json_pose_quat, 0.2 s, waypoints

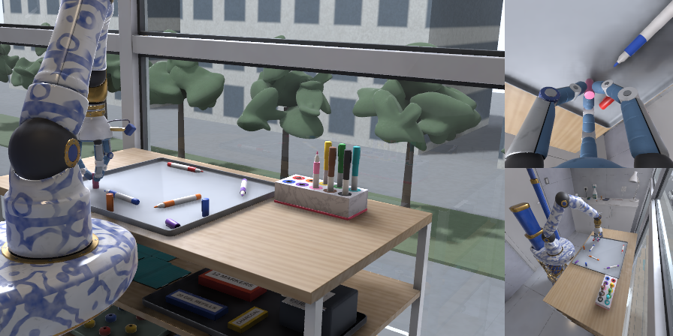R 354 353 820, 1 0 -100, -97 -23 -1, 10, tips 0 -12 146, 12 8 146, -12 7 146. Base. Camera -383 -937 1222, 68 69 -25, 71 -70 2
{"arm": {"position": [0.354, 0.353, 0.820], "rotation": [0.003, -0.784, 0.621, -0.001], "gripper": 0.010, "thumb": [0.000, -0.012, 0.146], "index": [0.012, 0.008, 0.146], "middle": [-0.012, 0.007, 0.146]}, "base": [0.000, 0.000, 0.000]}

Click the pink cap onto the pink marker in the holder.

{"arm": {"position": [0.356, 0.351, 0.830], "gripper": 0.000, "thumb": [0.000, -0.002, 0.142], "index": [0.001, 0.000, 0.140], "middle": [0.000, 0.000, 0.139]}}
